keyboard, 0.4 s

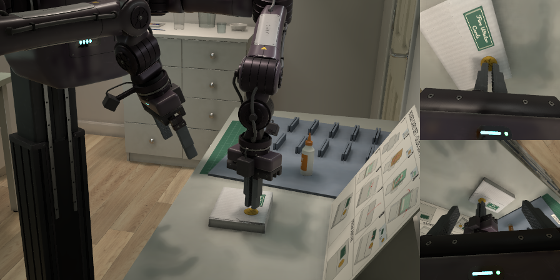R -59 397 1033, 35 92 18, -46 0 89, 110. L 101 549 1068, 0 100 1, 80 0 -60, 6. Base. Camera 600, 1 36 93, 100 -2 0

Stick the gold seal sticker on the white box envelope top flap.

L> a5 r57 w13 z40
